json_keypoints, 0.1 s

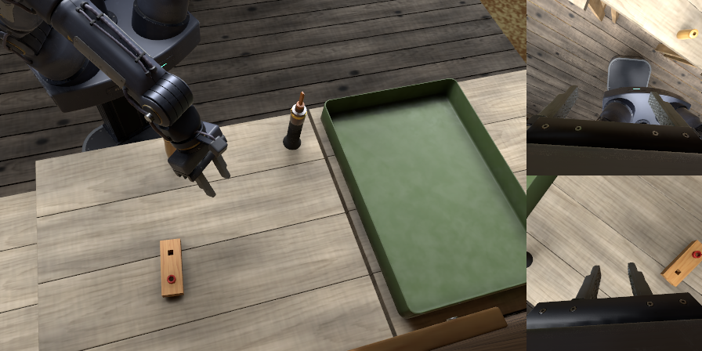R 632 -75 134, 40 13 -91, 30 -96 -1, 42. L 325 192 357, 0 0 -100, 0 -100 0, 110. Base. Camera 968 -290 904, -33 34 -88, 64 77 6
{"right": {"points": [584.3, -91.0, 242.4, 623.3, -45.8, 133.8, 641.6, -104.7, 133.4]}, "left": {"points": [325.2, 192.5, 476.6, 325.0, 127.4, 356.7, 325.0, 257.4, 356.5]}, "base": [0.0, 0.0, 0.000]}

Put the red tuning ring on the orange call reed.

{"right": {"points": [598.4, -141.2, 230.9, 640.5, -99.1, 122.2, 655.1, -159.0, 122.1]}, "left": {"points": [325.2, 192.3, 476.5, 325.1, 127.4, 356.5, 325.1, 257.4, 356.5]}}
